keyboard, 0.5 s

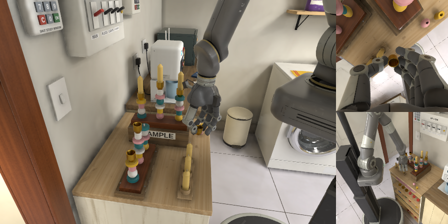R 121 421 647, -4 100 3, 82 1 58, 23, tips 0 -21 175, 30 18 176, 0 25 179, -30 18 177. Base. Camera 564, 1 48 87, 100 -2 0

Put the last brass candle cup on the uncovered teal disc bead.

> a86 r42 s4 q45 l1 x15
